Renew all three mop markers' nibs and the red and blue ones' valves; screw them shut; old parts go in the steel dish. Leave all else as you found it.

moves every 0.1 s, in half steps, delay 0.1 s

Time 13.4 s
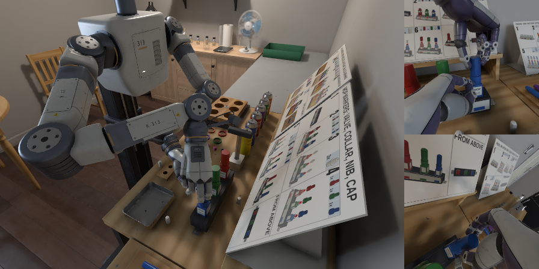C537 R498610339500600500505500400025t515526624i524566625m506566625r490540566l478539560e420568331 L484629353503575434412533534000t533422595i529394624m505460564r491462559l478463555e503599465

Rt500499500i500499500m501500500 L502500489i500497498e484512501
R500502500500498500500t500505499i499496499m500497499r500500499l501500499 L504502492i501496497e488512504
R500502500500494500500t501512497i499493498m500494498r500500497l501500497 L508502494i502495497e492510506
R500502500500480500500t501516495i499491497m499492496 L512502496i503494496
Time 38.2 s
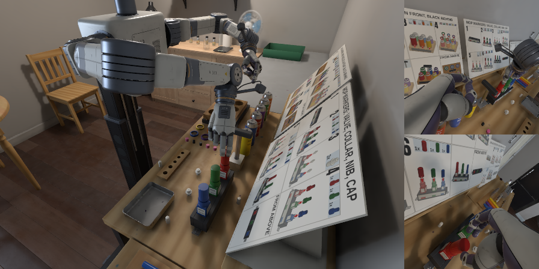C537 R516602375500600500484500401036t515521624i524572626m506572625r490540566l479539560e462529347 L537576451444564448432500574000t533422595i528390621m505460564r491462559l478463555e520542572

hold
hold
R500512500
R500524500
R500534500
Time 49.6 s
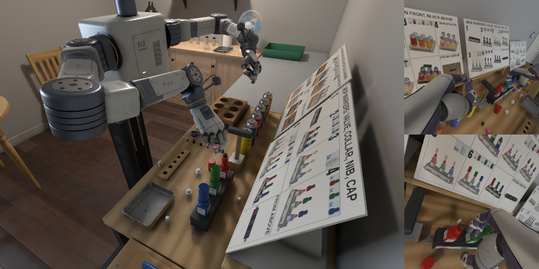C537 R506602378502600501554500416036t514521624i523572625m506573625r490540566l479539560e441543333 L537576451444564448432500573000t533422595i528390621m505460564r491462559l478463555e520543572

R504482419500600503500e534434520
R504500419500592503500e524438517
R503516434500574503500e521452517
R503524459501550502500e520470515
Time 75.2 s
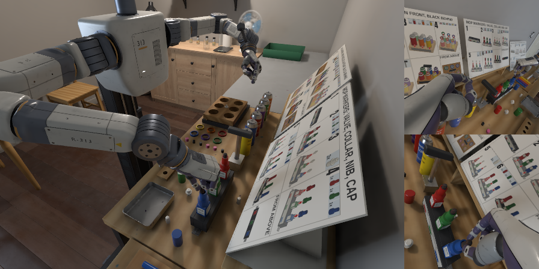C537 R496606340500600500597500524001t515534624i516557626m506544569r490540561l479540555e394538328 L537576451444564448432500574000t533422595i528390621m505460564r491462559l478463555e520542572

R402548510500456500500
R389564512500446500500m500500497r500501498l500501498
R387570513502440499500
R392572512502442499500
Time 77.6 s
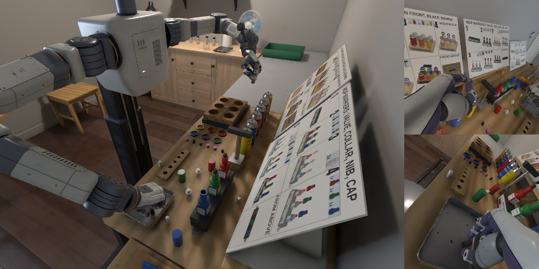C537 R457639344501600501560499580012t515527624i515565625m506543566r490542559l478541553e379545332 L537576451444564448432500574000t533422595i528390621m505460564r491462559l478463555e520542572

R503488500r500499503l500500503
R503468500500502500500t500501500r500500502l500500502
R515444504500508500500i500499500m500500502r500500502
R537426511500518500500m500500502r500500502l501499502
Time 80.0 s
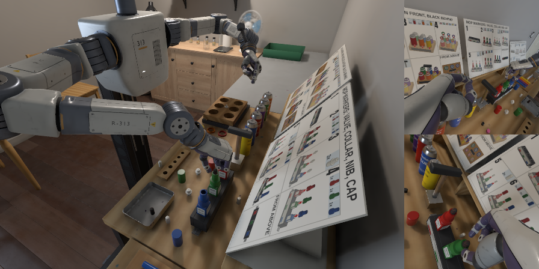C537 R507608357500600500598500522013t515527624i515567626m506543574r490540566l479539560e408537327 L537576451444564448432500573000t533422595i528390621m505460564r491462559l478463555e520543572

hold
R500502500
hold
Rt500504500i500494500
hold
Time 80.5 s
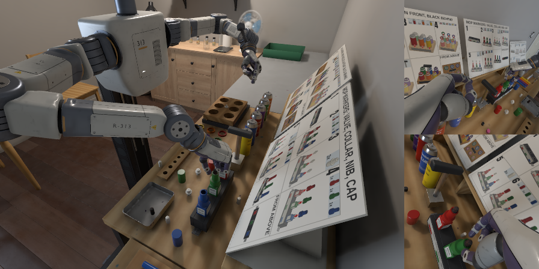C537 R507610357500600500598500522013t515527624i515567626m506543574r490540566l479539560e408538327 L537576451444564448432500573000t533422595i528390621m505460564r491462559l478463555e520543572

Rt500504500i501494500
Rt500504500i501494500
Ri501494500
Rt500504500
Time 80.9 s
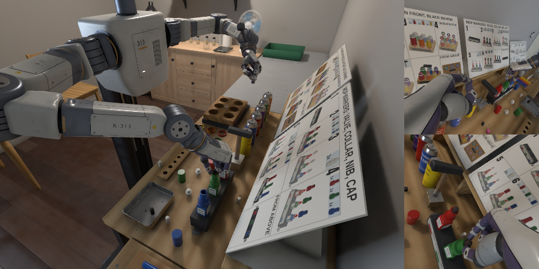C537 R507610357500600500598500522004t515532624i516559626m506544574r490540566l479539560e408538327 L537576451444564448432500573000t533422595i528390621m505460564r491462559l478463555e520543572

Rt500501500i500497499
Rt501505498i501493497m500500499r500500499l500500499
Rt500507498i501491497m500500497r500500497l500500497
Rt500508498
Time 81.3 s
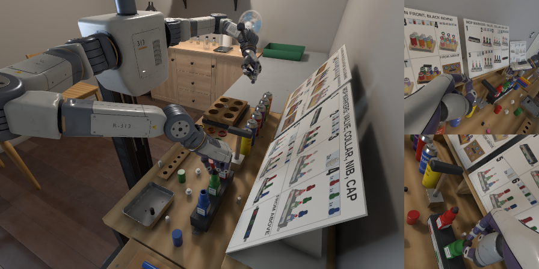C537 R507609357500600500598500522002t515533624i516557625m506544573r490540565l479539559e408538327 L537576451444564448432500574000t533422595i528390621m505460564r491462559l478463555e520543572

R500492500m500500497r500500497l501500497
R500476500t501507498m500500497r500500497
R489472498m500500497l501501498
R471486496500498500500m500500497r500501497l500500498
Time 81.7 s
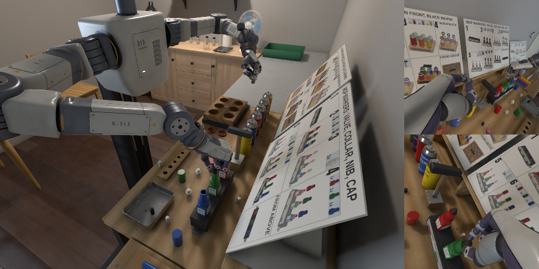C537 R507607357500600500598500522002t515533624i516556626m507544569r491540561l479539555e408538327 L537576451444564448432500574000t533422595i528390621m505460564r491462559l478463555e520543572

R444510493500496500500
R419530488500492500500m500500497l500501498
R399546488500490500500r499501499
R389554487500490500500
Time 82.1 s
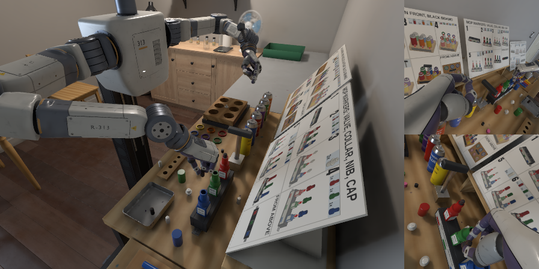C537 R492611355500600500596500526002t515533624i516556626m507544565r490541558l479540553e392541328 L537576451444564448432500573000t533422595i528390621m505460564r491462559l478463555e520543572

R389556487500488500500
R389558487500488500500m500501499r500501499l500501499
R390560486501488502500
R393560487503490500500
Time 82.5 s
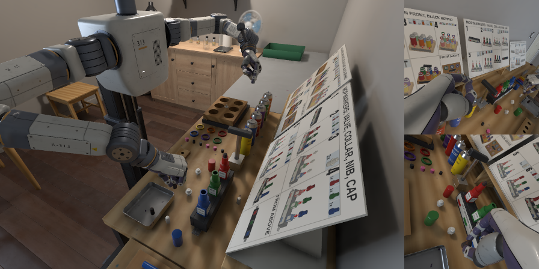C537 R473620353501600500594499533002t515533624i516556626m507545565r490542558l478541552e377544332 L537576451444564448432500573000t533422595i528390621m505460564r491462559l478463555e520543572

R408552486500490500500
R428542491500492500500e448508534
R455526495e466508521
R479512498
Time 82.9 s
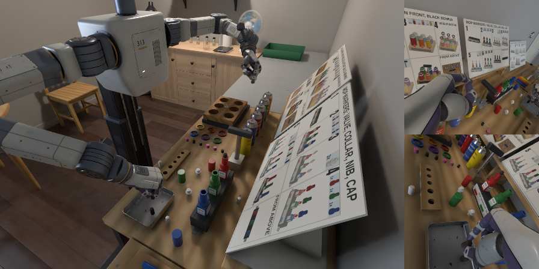C537 R456630351501600500592499538002t515533624i516556626m507545564r490542557l478542552e363545340 L537576451444564448432500573000t533422595i528390621m505460564r491462559l478463555e520543572

hold
hold
hold
R502512499
R502526499
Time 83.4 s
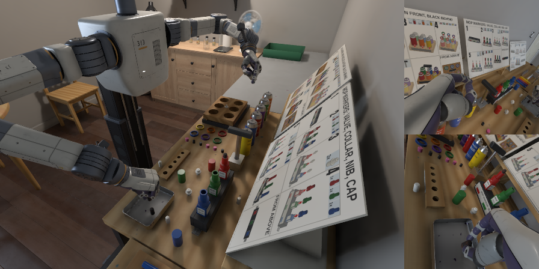C537 R455631351501600500592499538002t515533624i516556626m507545564r490542557l478542552e361545341 L537576451444564448432500573000t533422595i528390621m505460564r491462559l478463555e520543572

R502536499
R500536500
R500530500
R500520500t501506499i501495499
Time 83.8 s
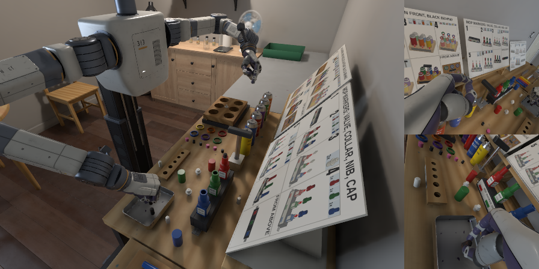C537 R455636351501600501592499539002t515533624i516556626m507545564r490542557l478542552e364545339 L537576451444564448432500573000t533422595i528390621m505460564r491462559l478463555e520543572

R500510500t500502500i500498500
R501504502500498500500t500499500i500501500
R500500500t500497499i500503499
R500500500t500495499i499505499
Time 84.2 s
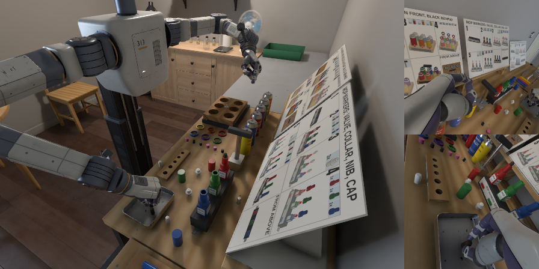C537 R455639351501600500592499539004t515532625i516557626m507545564r490542557l478542552e366545338 L537576451444564448432500574000t533422595i528390621m505460564r491462559l478463555e520543572

Rt500492500i499511499m500500502r500499504l500500502
Rt500496501i499508500m500497505l501498505
Ri500504500m500499504l500499504
R500490500t500501500r500500502
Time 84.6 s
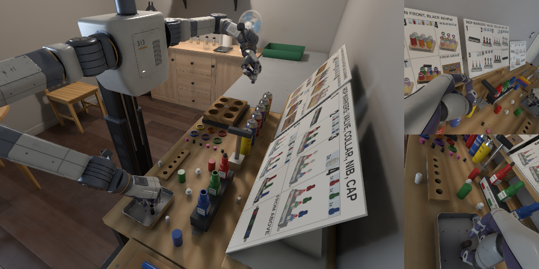C537 R455639351500600500592499539015t515525624i515567625m507544567r490541560l479541554e366545337 L537576451444564448432500574000t533422595i528390621m505460564r491462559l478463555e520543572

R503474500m500500502r500500502l500500502
R513458505500502500500m500500502r500500502
R535450515m500500502r500500502
R560444524500504500500m499500502r500500502l500500501
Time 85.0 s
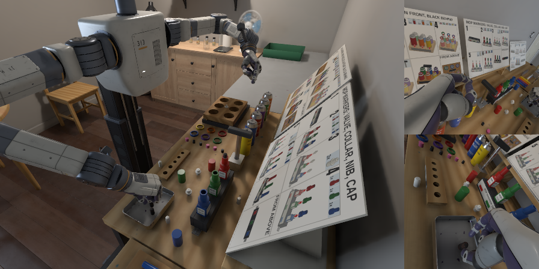C537 R456635351501600501592499539014t515526624i515567625m507543570r490541563l478540558e364545339 L537576451444564448432500574000t533422595i528390621m505460564r491462559l478463555e520543572

R586438533500508500500m499500502r500500502
R600434538500510500500m500500502l500499501
R605432542500510500500m500500502r500499501
R606434543500510500500m500500502
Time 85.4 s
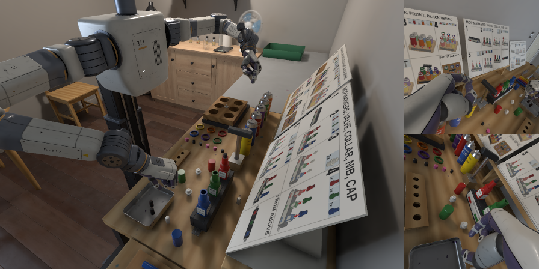C537 R471623357501600500594499535014t515526624i515567625m506543572r490541565l478540559e374544334 L537576451444564448432500574000t533422595i528390621m505460564r491462559l478463555e520543572

R607436545500510500500m500501502l501500501
R609440544500510500500
R613444543500510500500
R610452543500510500500
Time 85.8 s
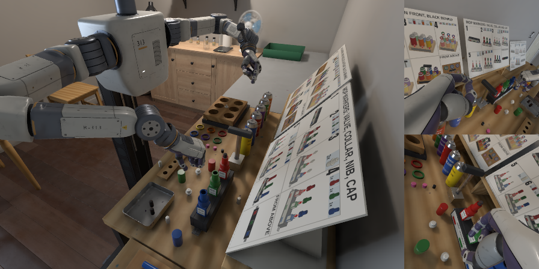C537 R491611365500600500596500529014t515526624i515567625m506544574r490540566l479539560e394541328 L537576451444564448432500574000t533422595i528390621m505460564r491462559l478463555e520543572

R606460543500508500500
R588478536500508500500
R562498525
R534512513
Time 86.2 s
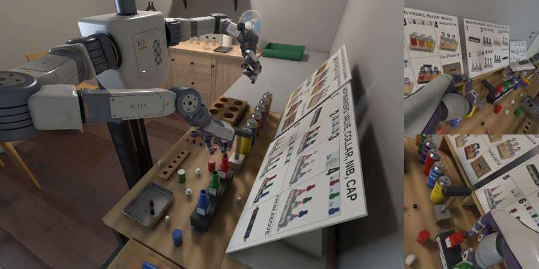C537 R513603374499600500597501523014t515526624i515567625m506544575r490540566l479539560e421538328 L537576452444564448432500574000t533422595i528390621m505460564r491462559l478463555e520543572

hold
hold
hold
R500500500
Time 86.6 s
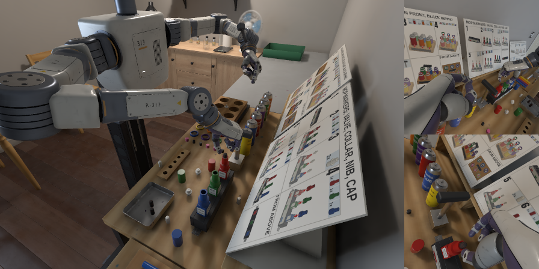C537 R516604375500600500598500522014t515526624i515567625m506544575r490540566l479539560e423538328 L537576451444564448432500574000t533422595i528390621m505460564r491462559l478463555e520543572

R501502502
R501510502
R500520500
R500524500
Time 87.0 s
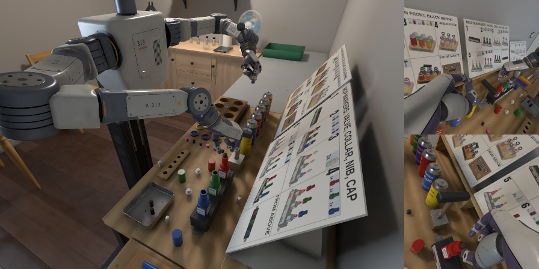C537 R516606375500600500598500522014t515526624i515567625m506544575r490540566l479539560e423539328 L537576451444564448432500574000t533422595i528390621m505460564r491462559l478463555e520543572

R500522500
R500516500
Rt500505500i500496500
hold
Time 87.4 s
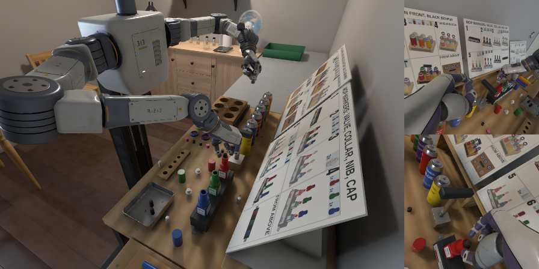C537 R516609375500600500598500522014t515527624i515567625m506544575r490540566l479539560e423541328 L537576451444564448432500573000t533422595i528390621m505460564r491462559l478463555e520543572

R500500500i500496500
Rt500504500i500496500
Rt500504500i500496500
Rt500504500i500496500
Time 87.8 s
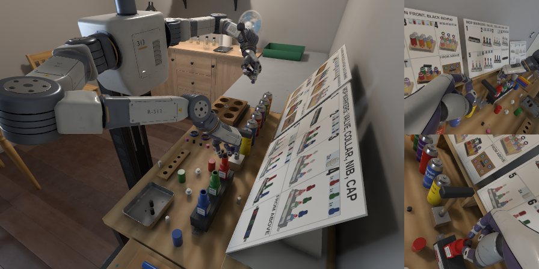C537 R516610375500600500598500522006t515532624i516562625m506544575r490540566l479539560e423541328 L537576451444564448432500573000t533422595i528390621m505460564r491462559l478463555e520543572

Rt500504500i501495500
Rt500501500i500499500
Rt500505498i500495498m500500499r500500499l500500499
Rt501507497i501493497m500500497r500500497l500500497
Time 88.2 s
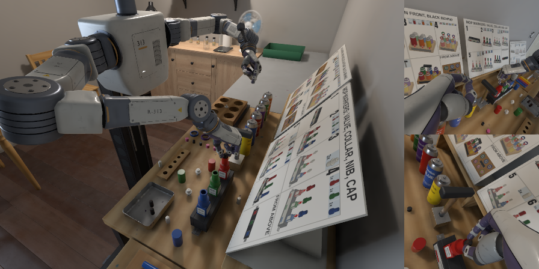C537 R516609375500600500598500522002t515534625i516559626m506544575r490540566l479539560e423541328 L537576451444564448432500573000t533422595i528390621m505460564r491462559l478463555e520543572

R500498500i501494498
R500484500t501508498i501494498m500500497r500500497l501500497
R494470499500502500500m500500497r500500497
R475476493500504500500m500500497r500500497l500500498
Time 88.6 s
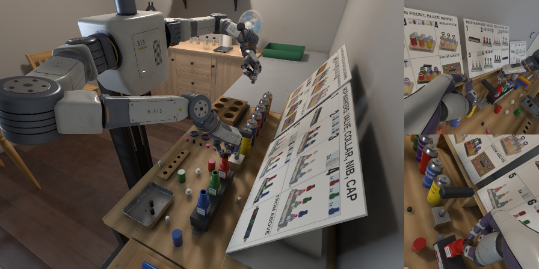C537 R516609375500600500598500522001t515535624i516558625m506544572r490540563l479539557e423540328 L537576451444564448432500573000t533422595i528390621m505460564r491462559l478463555e520543572

R448498485500508500500t500507498i501493498m500500497r500500497l500500498
R417524472500512500500
R394542467500516500500m500500497r500501498l500501498
R382552463500520500500
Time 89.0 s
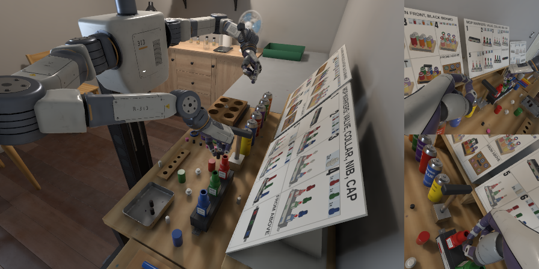C537 R505608372500600500599500516001t515536624i516559625m507544568r491540559l479540554e408542327 L537576452444564448432500573000t533422595i528390621m505460564r491462559l478463555e520543572

R380554464500524500500m500500497
R383556465500524500500t501506498r499502499l500501499
R383560465500524500500
R383560465500522500500
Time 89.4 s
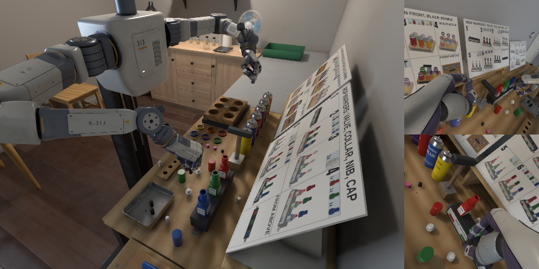C537 R485617365501600500600499503001t515536624i516559625m507544565r490541558l479541553e389545329 L537576451444564448432500573000t533422595i528390621m505460564r491462559l478463555e520543572

R388556466500520500500
R406546470500514500500
R430536480500510500500
R464520491
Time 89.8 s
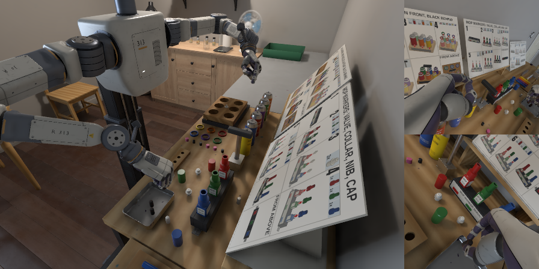C537 R462629358501600500599499489001t515535624i516558625m507544565r490542557l478541552e366543338 L537576451444564448432500573000t533422595i528390621m505460564r491462559l478463555e520543572

R488508496
hold
hold
hold
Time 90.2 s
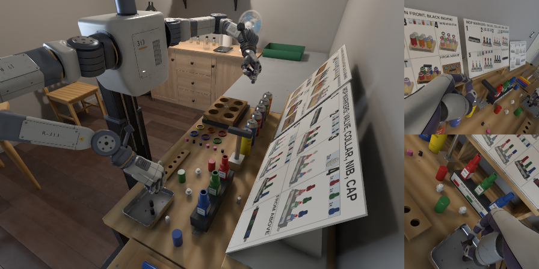C537 R459631358501600500599499487001t515535624i516558625m507544565r490542557l478541552e364543339 L537576451444564448432500573000t533422595i528390621m505460564r491462559l478463555e520543572

R500512500
R502526499
R500536500
R502536499
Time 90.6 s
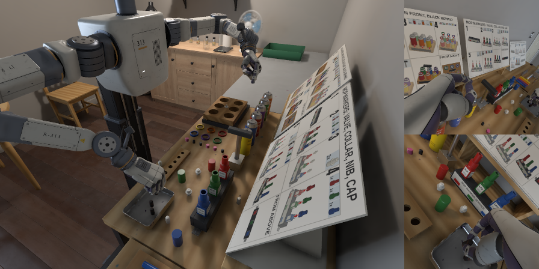C537 R458633358501600500599499487001t515535624i516558625m507544565r490542557l478541552e366543338 L537576452444564448432500573000t533422595i528390621m505460564r491462559l478463555e520543572

R500530500
R500520500t501505499i501495499
Rt500502500i500498500
Rt500499500i500501500
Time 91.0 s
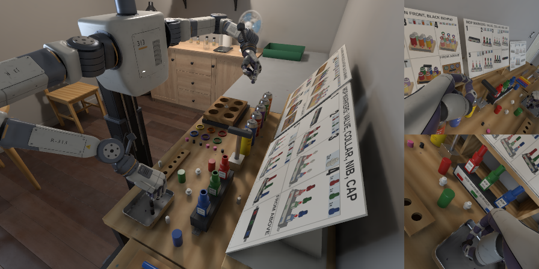C537 R459639357501600500599499487001t515535624i516559625m507544564r490542557l478541552e369545336 L537576451444564448432500574000t533422595i528390621m505460564r491462559l478463555e520543572

R500500500t500497500i500503500
Rt500495499i499505499
Rt500493500i499507500m500499504r500499504l500499502
Rt500495500i499505500m500500504l501497503
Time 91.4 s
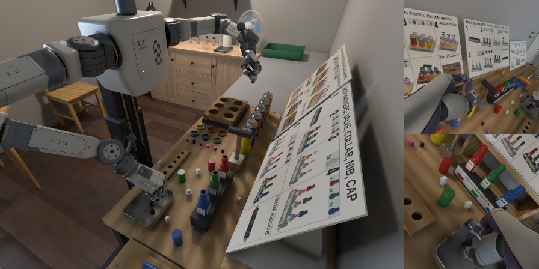C537 R459639357501600500599499487006t515532624i516562625m507544564r490542557l478541552e369545336 L537576451444564448432500574000t533422595i528390621m505460564r491462559l478463555e520543572

Rm500500503l501497504
R500496500m500500502r500500502
R500488500500498500500m500500502r500500502
R500476500m500500502r500500502l500500502
